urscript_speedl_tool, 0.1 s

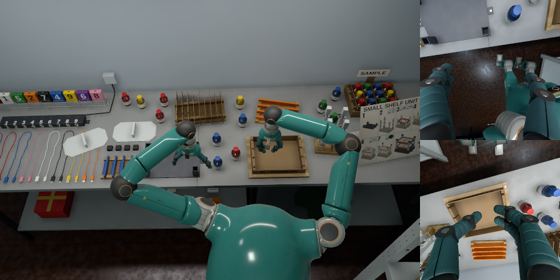R 182 1335 865, 0 100 0, -98 0 20, 21, tips 0 -23 146, 12 15 147, -12 15 147. L -143 1303 783, 0 100 0, 98 0 -20, 126, tips 0 75 145, 12 -74 147, -12 -74 147. Base. Camera 1551, -4 82 57, 100 5 0

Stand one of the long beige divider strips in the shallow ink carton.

speedl(in_tool([0.000, 0.000, 0.000, 0.00, 0.00, 0.00]), a=5) # right
rq_move(231) # right
set_thumb([0.000, 0.013, -0.015]) # right
set_index([0.000, -0.026, -0.015]) # right
set_middle([0.000, -0.026, -0.015]) # right
speedl(in_tool([0.000, 0.000, 0.000, 0.00, 0.00, 0.00]), a=5) # left
rq_move(0) # left
set_thumb([0.000, 0.000, 0.000]) # left
set_index([0.000, 0.000, 0.000]) # left
set_middle([0.000, 0.000, 0.000]) # left
set_base([0.035, 0.142, -0.02])
